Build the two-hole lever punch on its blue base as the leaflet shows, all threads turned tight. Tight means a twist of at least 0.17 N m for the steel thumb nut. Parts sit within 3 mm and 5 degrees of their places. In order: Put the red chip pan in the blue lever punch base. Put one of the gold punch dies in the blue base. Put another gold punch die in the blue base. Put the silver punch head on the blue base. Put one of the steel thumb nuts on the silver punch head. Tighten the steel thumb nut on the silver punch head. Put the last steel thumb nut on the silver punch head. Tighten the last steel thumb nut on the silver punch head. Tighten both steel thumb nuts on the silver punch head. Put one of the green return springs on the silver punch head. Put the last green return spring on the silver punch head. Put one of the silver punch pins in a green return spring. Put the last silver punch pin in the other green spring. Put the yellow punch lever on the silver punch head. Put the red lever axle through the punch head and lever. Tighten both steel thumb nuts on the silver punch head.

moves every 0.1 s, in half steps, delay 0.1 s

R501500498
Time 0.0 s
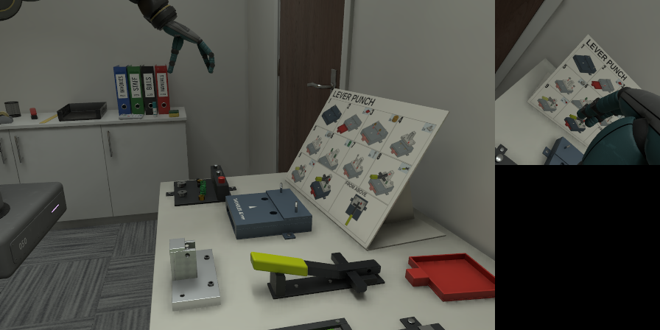C518 R462515486500600500599500511081t513490603i518589604m503590605e388478419

B502497501
B507489502
B514478504
B521468506
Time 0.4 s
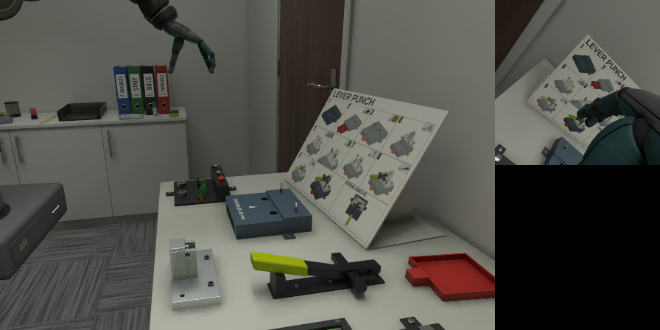C518 R464515485501600500599499511081t513490603i518589604m503590605e389478418

B528459508
B533451509
B536445511
B538443511
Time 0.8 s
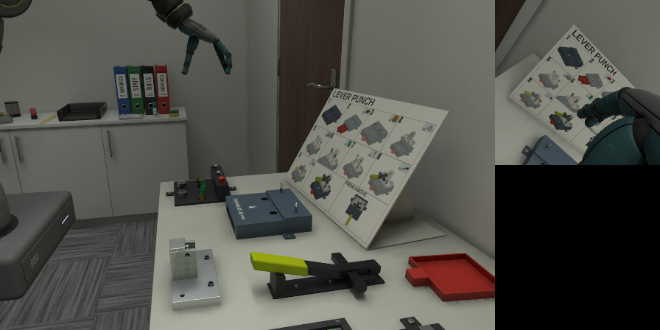C518 R476515471500600500599500514081t513490603i518589604m503590605e401477405

B538443511
B537445511
B534448510
B530455509
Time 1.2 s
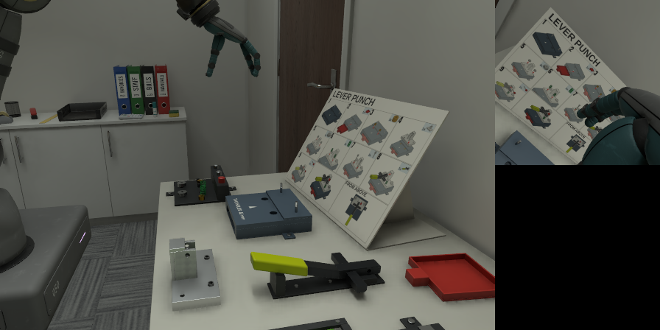C518 R491515454500600500599500517081t513490603i518589604m503590605e419478385

B524464507
B517474505
B510485503
R497498500
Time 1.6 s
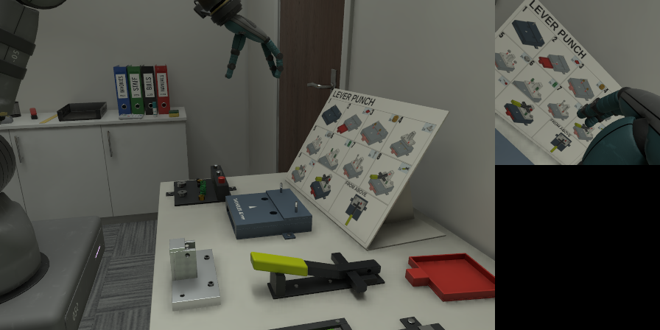C518 R501515444500600500598500518081t513490603i518589604m503590605e431478373

hold
hold
hold
hold
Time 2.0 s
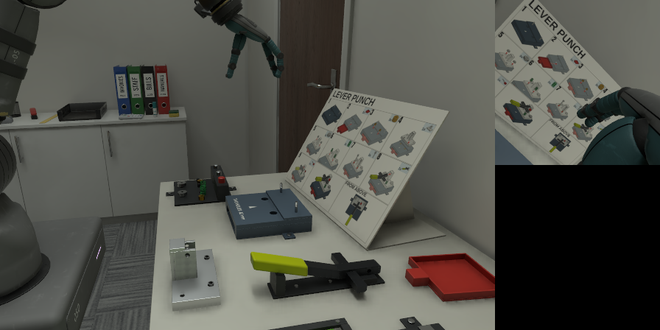C518 R501515444500600500598500519081t513490603i518589604m503590605e432478372

R478484479
R456470461
R433454442
R426450435
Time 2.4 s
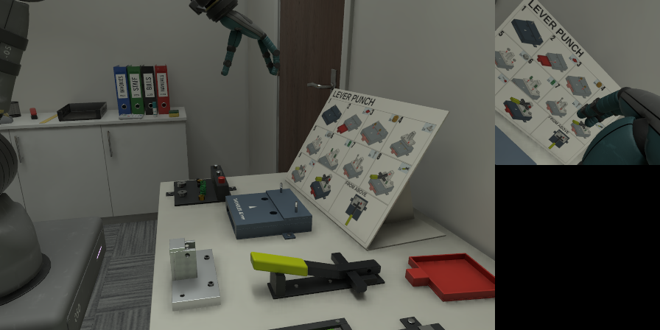C518 R497512441501600500598499519081t513490603i518589604m503590605e429476370

R433456442
R446464452
R468478470
R484488484
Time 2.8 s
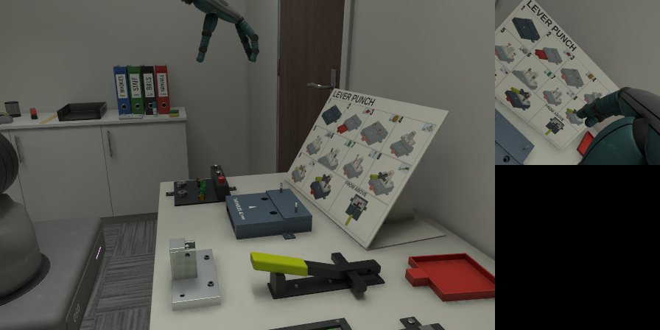C518 R487506433501600500598499519081t513490603i518589604m503590605e414472365

hold
R500498497
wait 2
R502500501502500501500
R503504510506498502500
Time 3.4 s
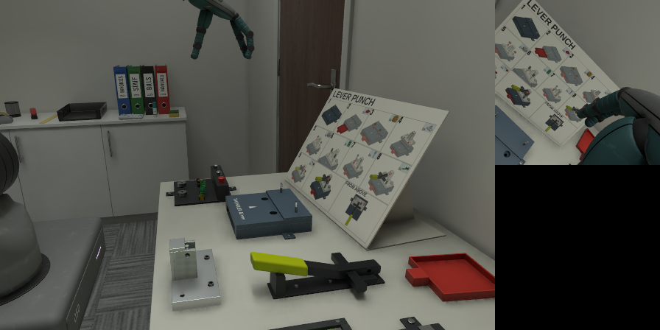C518 R485505431500600500598500519081t513490603i518589604m503590605e411472364

R507510527515494506500
R510516551529488511500
R513520575544486514500
R519520597560484518500
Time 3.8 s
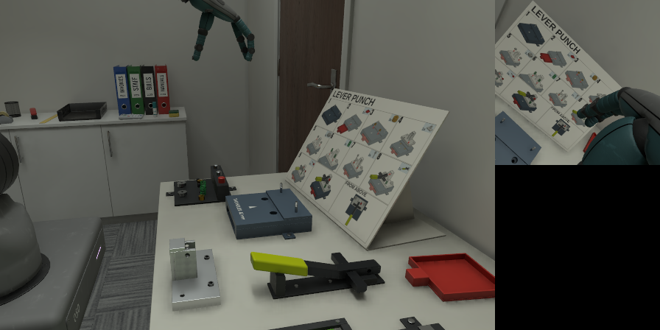C518 R486505434499600504598500520081t513490603i518589604m503590605e412472364

R528512613577488520500
R543498619591496523500
R565480612604508523500
R594466592613526524500
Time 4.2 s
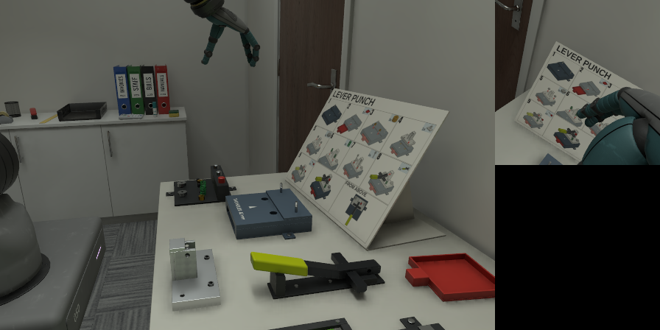C518 R489508453486591540596502529081t513490603i518589604m503590605e419473365

R630460558617546522500
R667470513616570523500
R701498459605592525500
R724548399584608523500e584540499
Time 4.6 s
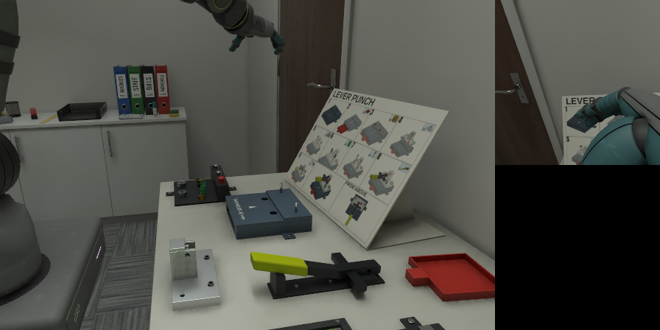C518 R506501467489550586599501512081t513490603i518589604m503590605e430476365

R730618342549620520500e595552494
R717696288506624519500e610570483
R683752250464620526500e611582478
R634758232438612535500e599586477
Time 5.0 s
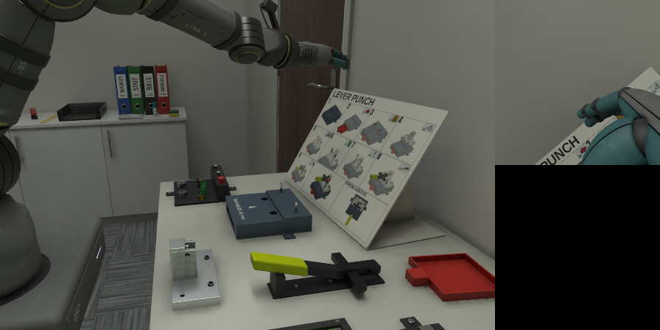C518 R542512448540518590589516457081t513490603i518589604m503590605e444483364

R583716238433604543500e578576484
R538654264441596549500
R504596304452584550500
R480554348466570547500
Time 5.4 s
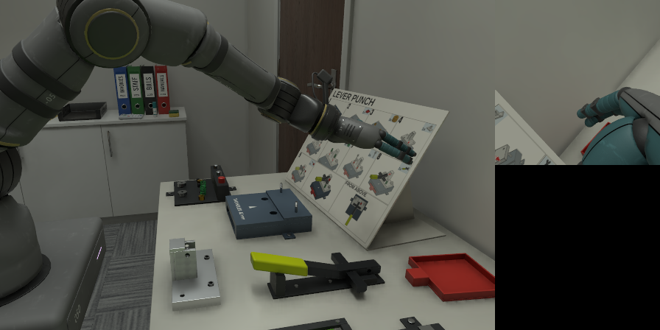C518 R561549407573551545548508413081t513490603i518589604m503590605e458495361

R471530389477556543500e512514511
R471518423486540534500e506508512
R478510452490528525500
R487506474
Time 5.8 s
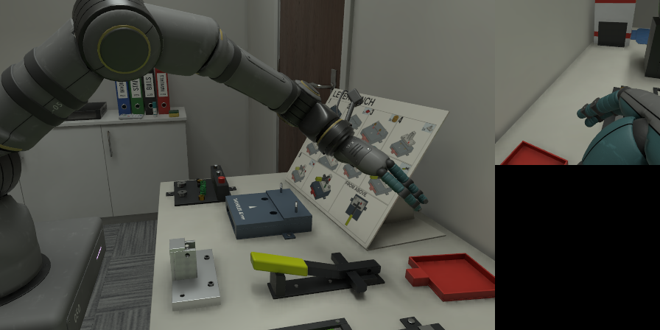C518 R558557385568572511515501401081t513490603i518589604m503590605e460498362

hold
R496500495500502503500
hold
hold
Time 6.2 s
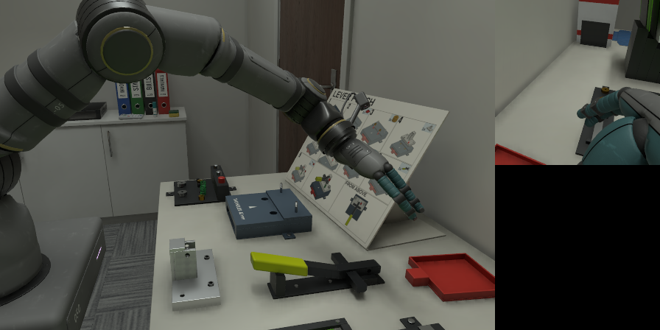C518 R556558382564576505508500400081t513490603i518589604m503590605e460498363

hold
R503514500t500504501i500497501m500496500
R506532499t500509501i500491501m500490500
R508546499t500511501i500489501m500488500
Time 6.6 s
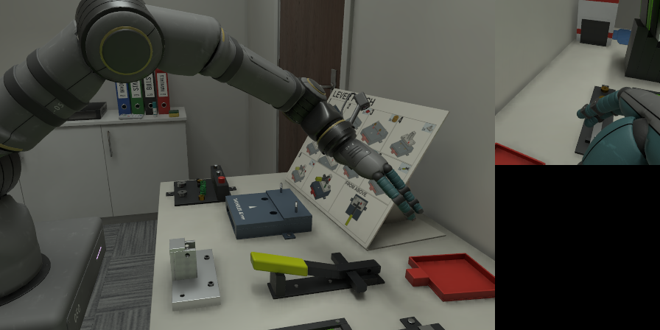C518 R556558382564577506508500400081t513491604i518588605m503588605e460498363

R508552499t500513500i500488500m500488500
R510552497t500511500i500489500m500488500
R508554496t500505500i500499500m500496500
R507554497t500511500i500493500m500495500
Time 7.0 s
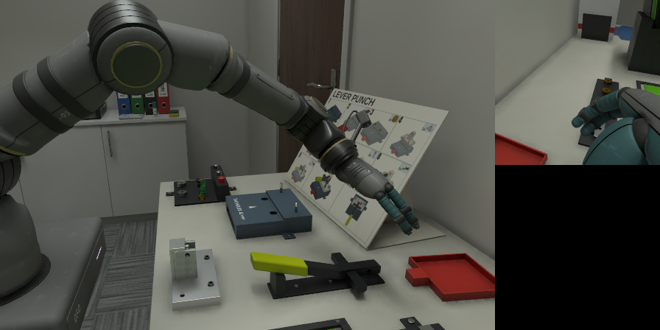C518 R557566382564577505508500400058t513504605i518574605m503575605e463502364

R507552497t500503500i500499500m500498500
R508554499t500504500i500496500m500495500
R508552499t500503500i500498500m500498500
R507552497t501517497i500489499m500495499
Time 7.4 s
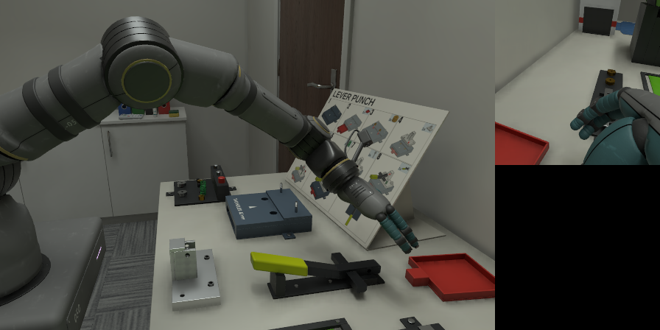C518 R558575381564577506508500400047t513511605i518570606m504569605e465506365

R507546497t499500500i500499500m500499500
R504534498t500497500i500500499
Ri500504500
Ri500501500
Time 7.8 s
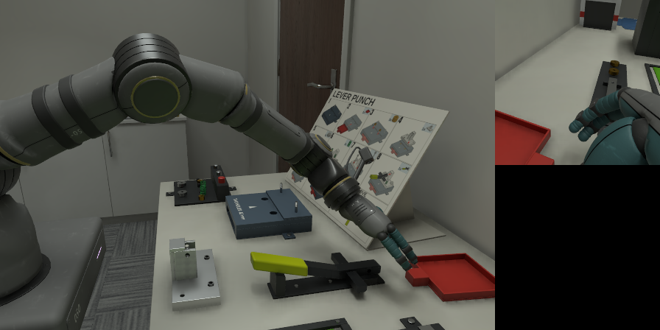C518 R559582381564577505508500400039t513516604i518566605m504567605e468511366

Rt500498500
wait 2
R512514501
R525528503
R537542504
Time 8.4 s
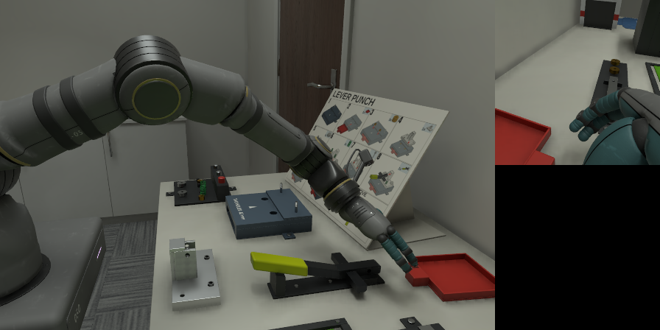C518 R559583381564577506508500400044t513511604i518567605m504568605e468512366

R539546503498502499500
R537544504
R530536502
R520524499
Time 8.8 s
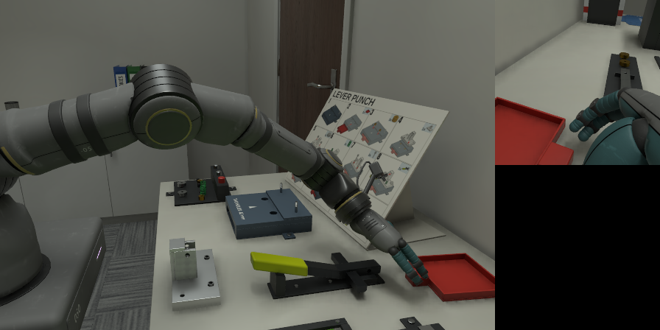C518 R565590382564577505508500400044t513511604i518567605m504568605e471522369

R510512500
hold
hold
hold
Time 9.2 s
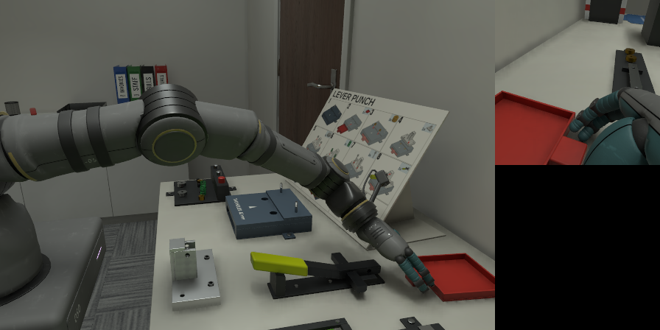C518 R568593382564576504507499400044t513511604i518567605m504568605e471527371

Rt500503500i500497500m500497500
Rt500505500i500495500m500495500
Rt500505500i500495500m500495500
Rt500505500i500495500m500495500
Rt500504500i500495500m500495500
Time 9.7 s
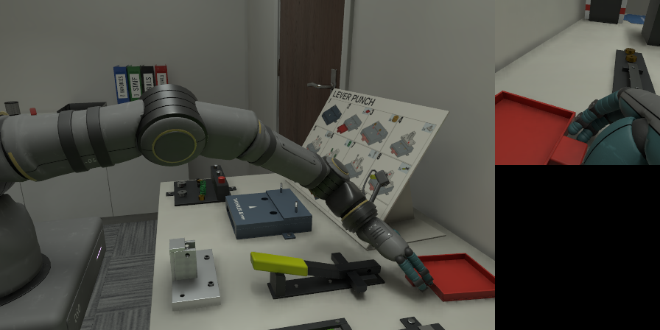C518 R568593382564576504508499400035t513515604i518563605m504563605e471527371

Rt500504500i500495500m500495500
Rt500504500i500495500m500495500
Rt500504500i500495500m500495500
Rt500499500i500495500m500495500
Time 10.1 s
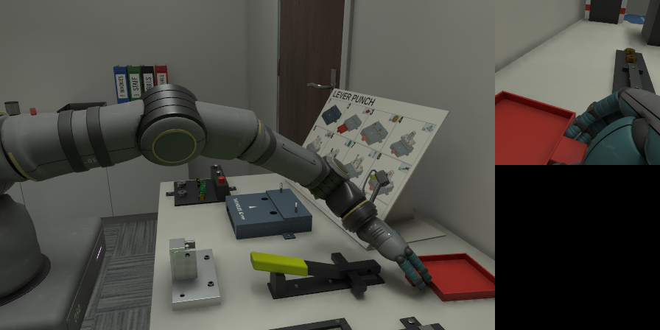C518 R568593382564576504507499400026t513519605i518558605m504558605e471527371

Rt500507499i500496499m500498499
Rt501516496i500492497m500497498
Rt502525492i499489495m500495497
R498494499t502522493i499488496
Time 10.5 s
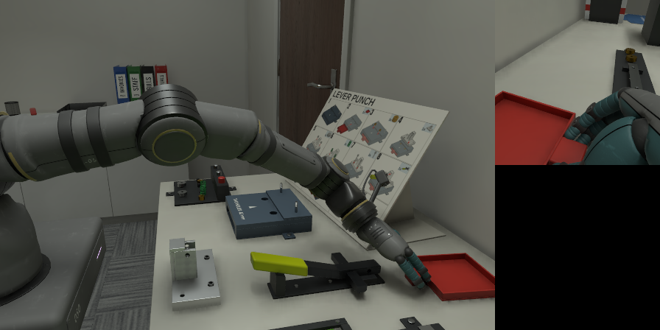C518 R568593382564576504508499400024t513520605i518556605m504557605e471527371

R491466499t502522493i499486496m500492497
R480436498
R447418499501498498500
R411416498
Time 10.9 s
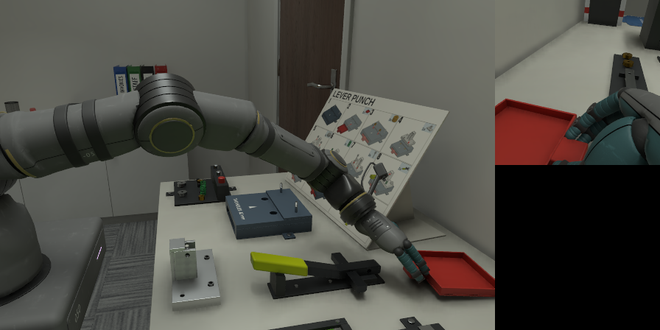C518 R567589382564576504507499400023t513521604i517556605m503557605e471523370

R381426499
R366434503501498498500
R359448512498498499500
R356462523500498497500
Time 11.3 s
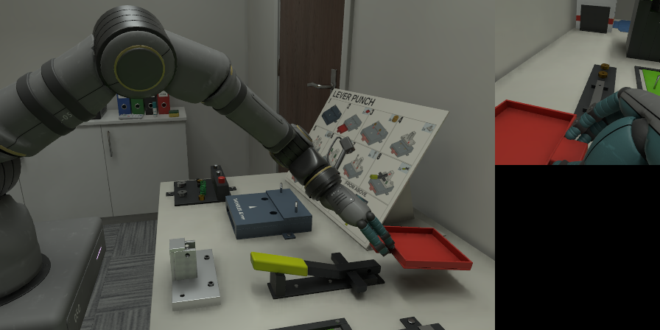C518 R551577383565576506509500400022t513521604i517556605m503556605e464503365

R354476536498498499500
R355488544501498498500
R357496553501496498500e452456515
R359502554
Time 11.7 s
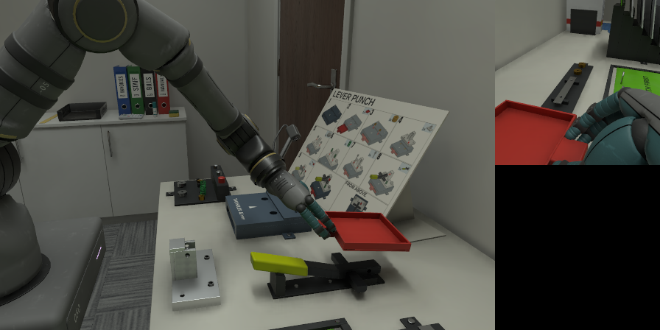C518 R526572388566574507511500401022t513521604i517556605m503556605e453490365

R359506560500498497500
R361508561500498497500
R363514565
R364516567498496499500
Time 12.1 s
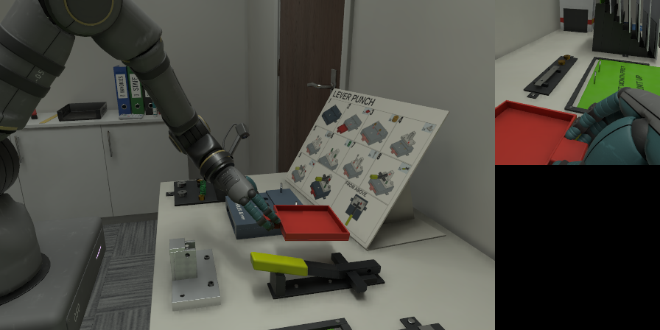C518 R505573398568573508512500401022t513521604i517556605m503556605e447485368

R366522571
R367524573500496497500
R369526574
R369528574501496498500
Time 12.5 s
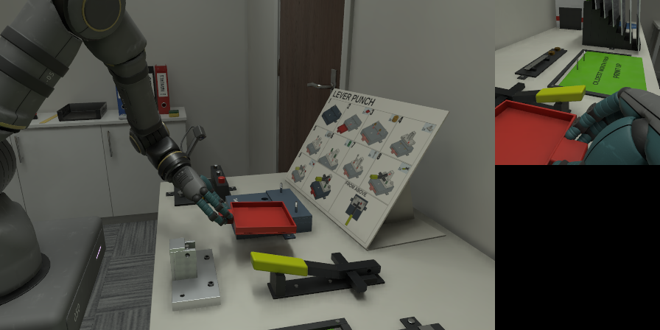C518 R484576409568572509514499401022t513521604i517556605m503556605e445486376

R371528575501498498500
R372528573501496498500e493552586
R372528573e486558588
R376528571500496497500
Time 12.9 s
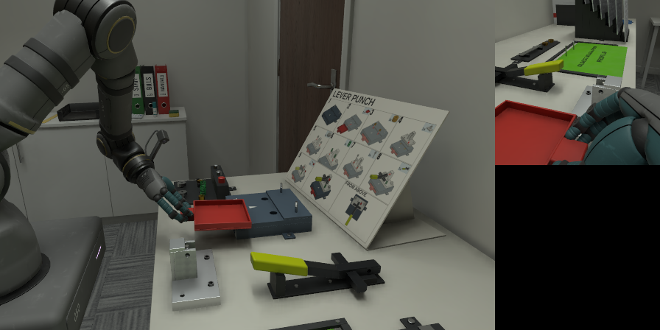C518 R464580421569571510516499401022t513521604i517556605m503556605e445492389

R393532564
R419536555
R461540538t501521493i500485495m501493498
R494540523
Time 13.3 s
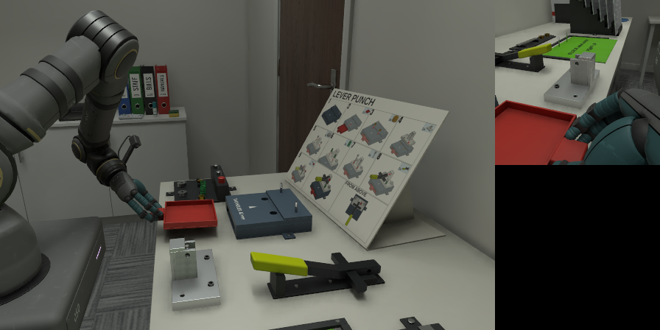C518 R447586431570571511517499401022t513521604i517556605m503556605e441501402

R510530510
hold
hold
hold
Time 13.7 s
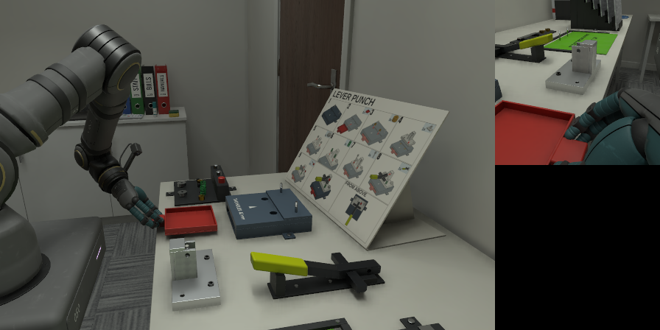C518 R448590433570571511517499401022t512521604i518556605m504557605e440506406

hold
hold
hold
R502498497501500498500
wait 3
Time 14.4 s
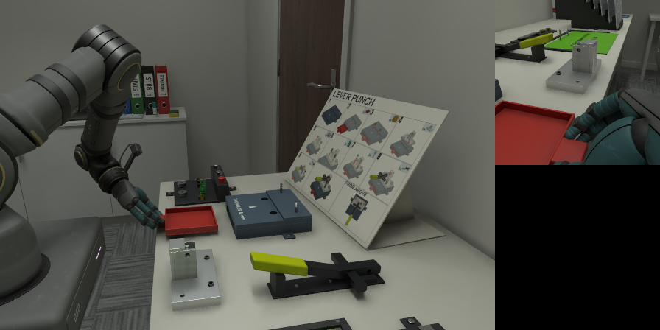C518 R448590433570571511517499401022t512521604i518556605m504557605e441506406

R513500499
R524504500
R534506500501502498500t503521493
R538508498
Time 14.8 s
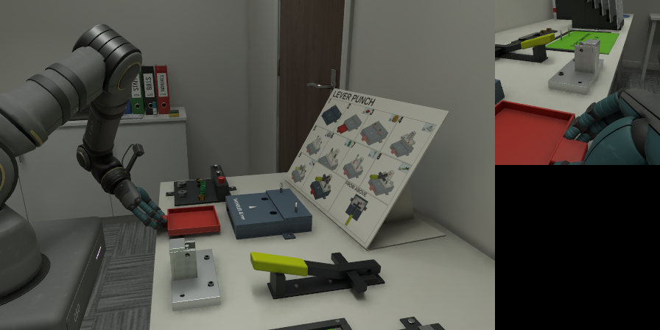C518 R450591433570570511517499401022t512521604i518556605m504557605e441506406

R538508498502502497500
R536506498502502497500
R527504500
hold
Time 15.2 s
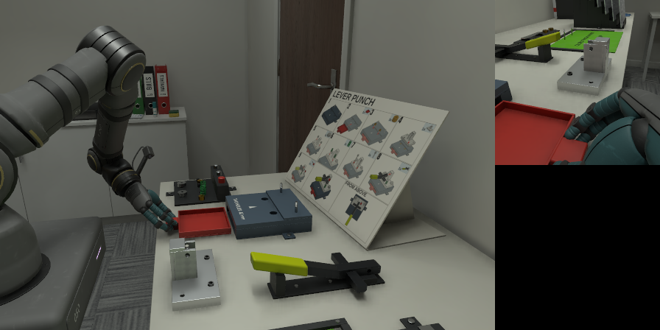C518 R455592433571569511516500401022t512521604i518556605m504557605e443507405

hold
hold
hold
R505500496501498498500
R508502496502496497500
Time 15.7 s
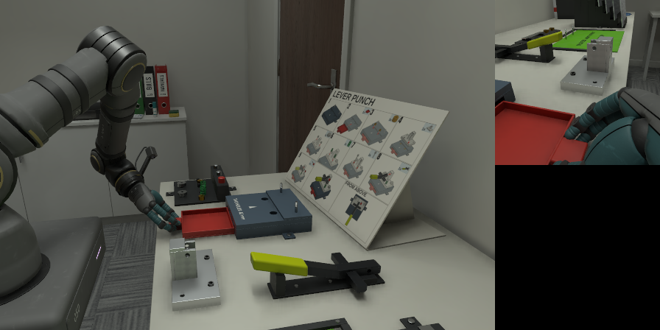C518 R457592433572569511515500401022t512521604i518556605m504557605e443507405

R512502496503496495500
R517502497
Rt504521493m500493498
hold
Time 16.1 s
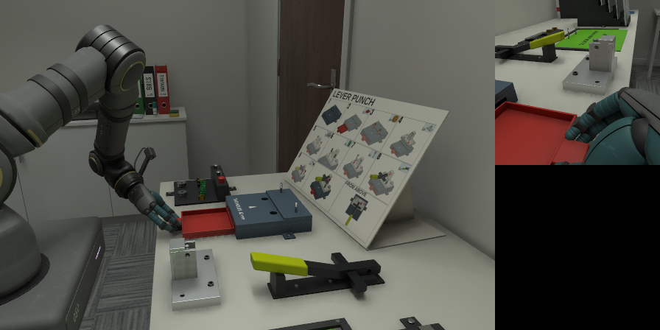C518 R457592433573567513517501402022t511521604i517555605m504556605e443507404

Rt508522493i499490497m500492497
hold
R510502500500500500500
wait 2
R504502498t510522493m500492498
R498502496
R492502494
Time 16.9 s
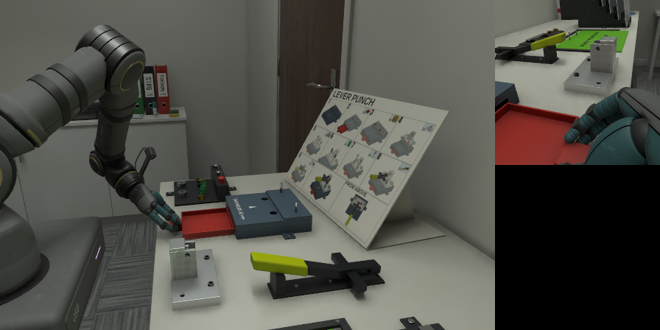C518 R458592433573567513518500402021t510521604i517552604m503557605e443507404

R487502494
hold
hold
R496502499
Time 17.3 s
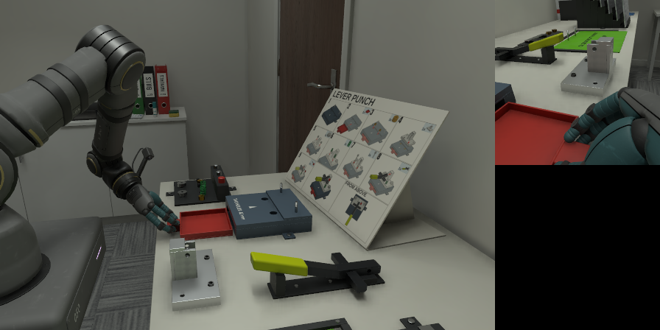C518 R456592432573567513518500402021t512522604i518553605m503557606e442506405

hold
R498502499
hold
R503500500503498502500
R506496502508498503500
R507492500509496504500
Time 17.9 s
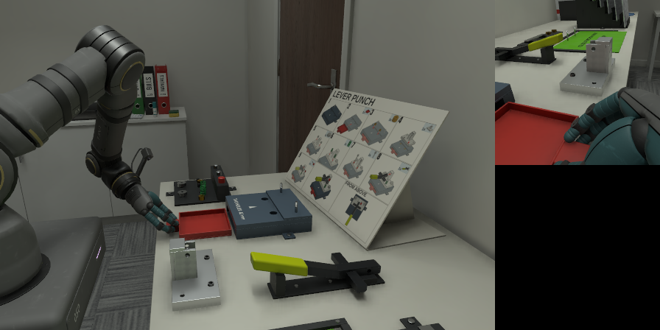C518 R456592432573567513518500402021t512522604i518553605m503557606e442507405

hold
R504498501506498502500
hold
hold
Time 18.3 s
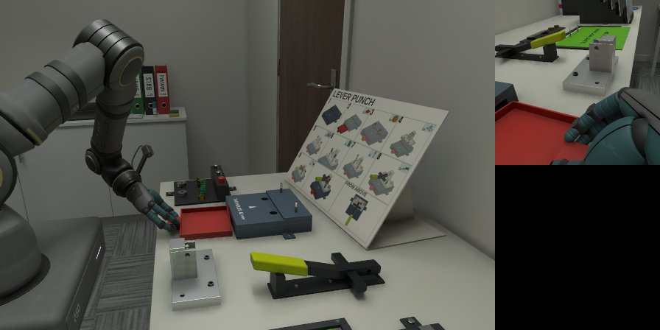C518 R456591432572567516519503402021t513522604i517553605m503556606e443505403

hold
R502502504494494501500
R503502507487488498500
R509502509487488498500
R514502508t505520493m501491496
